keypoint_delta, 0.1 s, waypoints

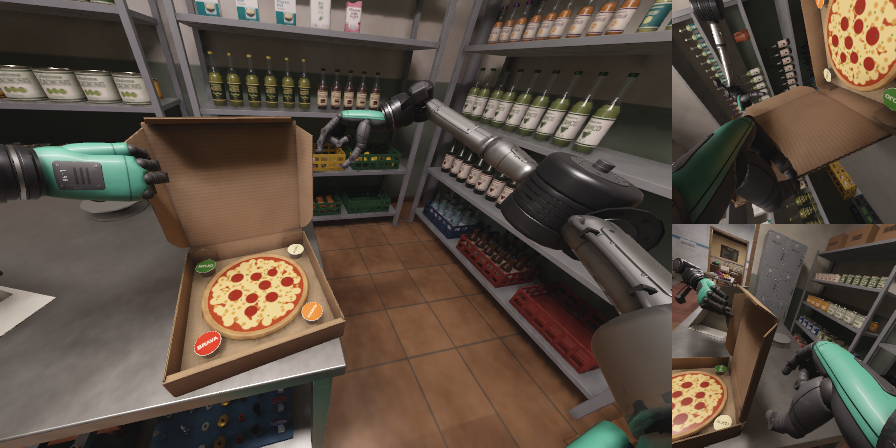R 5 168 509, -46 84 -29, -88 -40 26, 33, tips 15 14 124, 15 80 125, 6 44 74, -10 40 66, -22 39 60. L -296 187 358, -9 39 92, -100 -1 -9, 1, tips 15 -21 124, 20 -31 117, 7 -45 63, -10 -43 55, -22 -42 51. Base. Head -20 25. Camera 1258, 4 58 82, 100 -6 0

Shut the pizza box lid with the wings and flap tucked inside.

R499500505494496498503500497t500500500i500500500m500500500r500500500l500501500 L500499500506502501497502500t505463487i506524476m500501501r500500500l500500500 B500500500 E501500
